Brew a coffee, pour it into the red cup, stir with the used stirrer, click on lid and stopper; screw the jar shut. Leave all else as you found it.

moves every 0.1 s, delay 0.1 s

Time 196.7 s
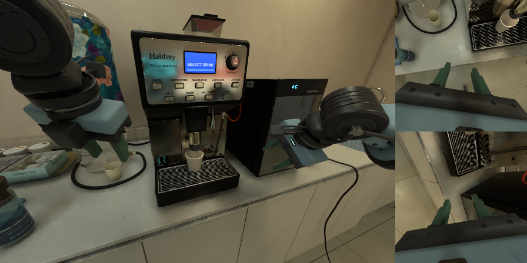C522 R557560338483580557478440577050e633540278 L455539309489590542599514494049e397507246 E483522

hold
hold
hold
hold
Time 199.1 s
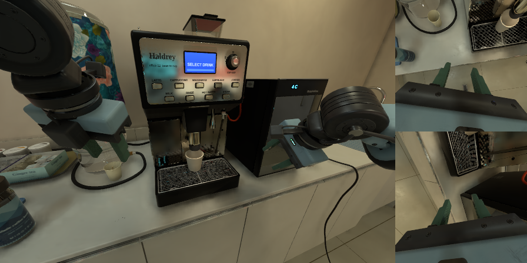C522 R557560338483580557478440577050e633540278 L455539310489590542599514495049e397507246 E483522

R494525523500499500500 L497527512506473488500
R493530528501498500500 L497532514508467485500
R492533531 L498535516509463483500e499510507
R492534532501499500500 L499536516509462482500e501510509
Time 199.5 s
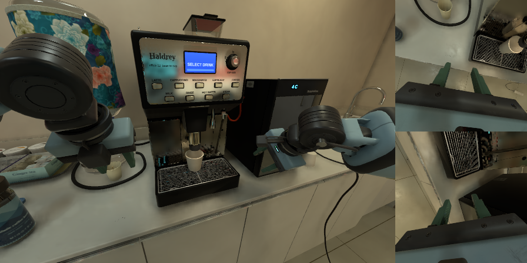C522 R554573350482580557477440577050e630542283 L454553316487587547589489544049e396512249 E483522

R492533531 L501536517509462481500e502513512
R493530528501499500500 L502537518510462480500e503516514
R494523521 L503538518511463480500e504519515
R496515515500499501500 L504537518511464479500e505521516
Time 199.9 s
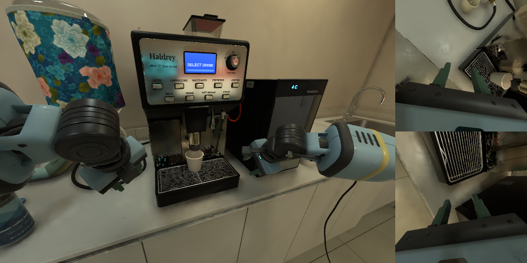C522 R551586362482580558475440576050e625544289 L455569324484584552545459579049e397518255 E483522

R498507508 L505534517510466480500e507520516
R499502502 L505531516510470482500
L504523512507478487500
L502514507505486491500e503518509
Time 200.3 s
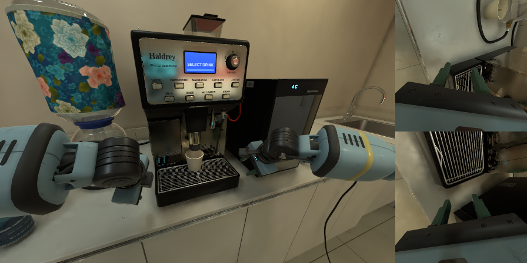C522 R550588364481580557476440576050e625544290 L457582330482581556497443582049e400527261 E483522

L503510505504490494500e498537511
Re500499500 L503510505503491495500e496561513
L501511506503491494500e498569510
L500509505503492495500e504554507
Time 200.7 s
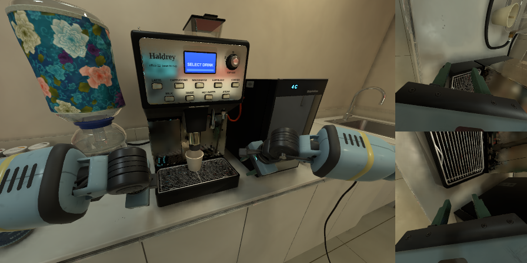C522 R550588364481580557476440576050e625544290 L458587333482580557479440577049e399549266 E483522

Le502527502
L500501501
hold
hold
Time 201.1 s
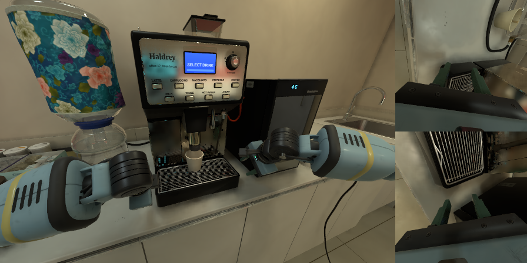C522 R550588364481580557476440576050e625544290 L458588334481579558475439576049e400556267 E483522

hold
hold
hold
hold
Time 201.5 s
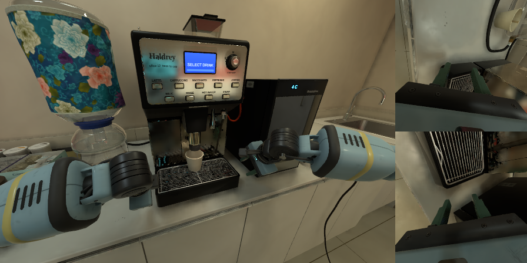C522 R550588364481580557476440576050e625544290 L458588334481579558476439576049e400556267 E483522

L500500500500499500500
hold
hold
hold
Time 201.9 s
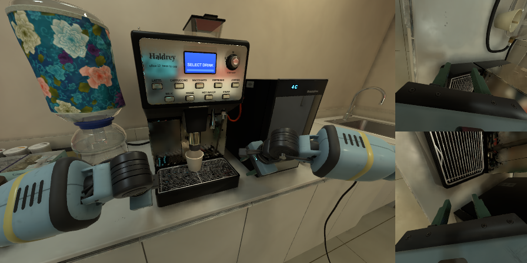C522 R550588364481580557476440576050e625544290 L458588334481579558475439575049e400556267 E483522

hold
hold
hold
hold
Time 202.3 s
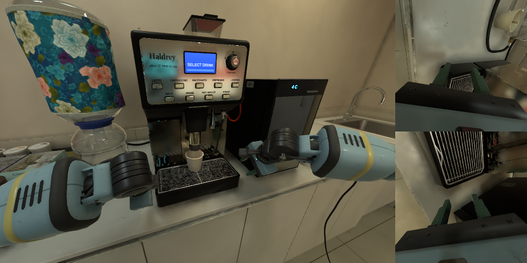C522 R550588364481580557476440576050e625544290 L458588334481579558475439575049e400556267 E483522

hold
hold
hold
hold
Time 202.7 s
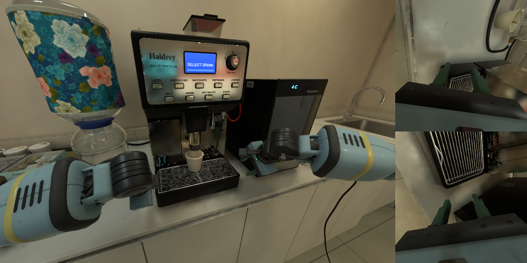C522 R550588364481580557476440576050e625544290 L458588334481579558475439575049e400556267 E483522

hold
hold
hold
hold
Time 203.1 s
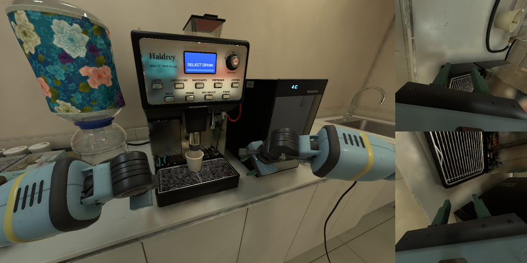C522 R550588364481580557476440576050e625544290 L458588334481579558475439575049e400556267 E483522

hold
hold
hold
R497506509 L498506509
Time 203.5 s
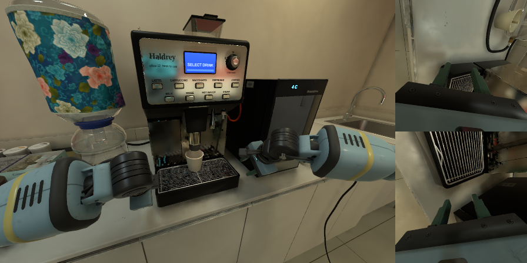C522 R550588364481580557476440576050e625544290 L458588334481579558475439575049e400556267 E483522

R493512517 L496512519500501500500
R490517523 L494516525
R489517525 L494516527e509518504
R490517524 L494517527
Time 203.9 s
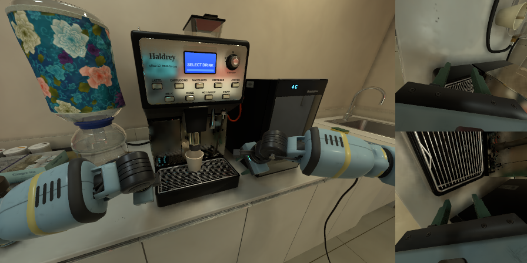C522 R546594373481580557476440576050e619545296 L456594343481580558476440576049e403560268 E483522

R490516522501501500500 L496517526
R488512516 L500512521
R487508508e486498510 L506508515500501500500
R487503501500500500500 L510503509
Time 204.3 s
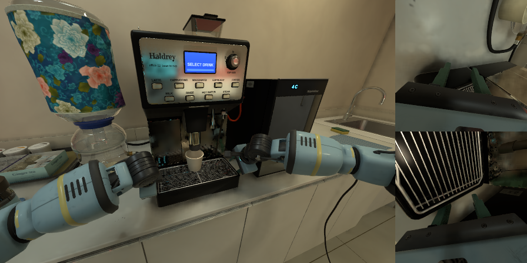C522 R542599380481579558476439576050e613547300 L455599352481580557476440576049e406564269 E483522

R488500497 L512501505
R490500496 L511501503
hold
hold
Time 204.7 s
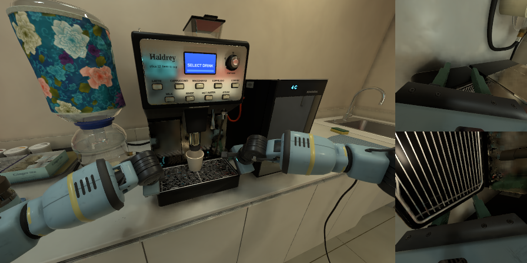C522 R541600380483579558476439576050e611546303 L457600354482580557477440577049e409564271 E483522

hold
R491495489 L512496494
R491491482 L512492487
R486488478 L506489483
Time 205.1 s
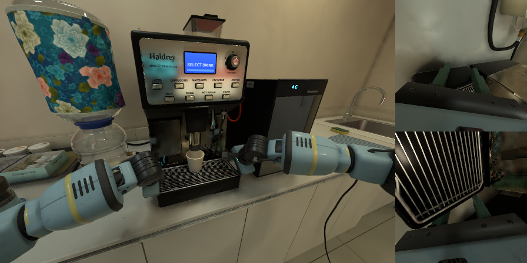C522 R541599377483580558476440576050e612546301 L457599351482580557477440577049e408564270 E483522

R477488476 L498488481
R465492476 L486492480e479495489
R455495477 L476495480e472495484
R451495477 L472496481501499499500
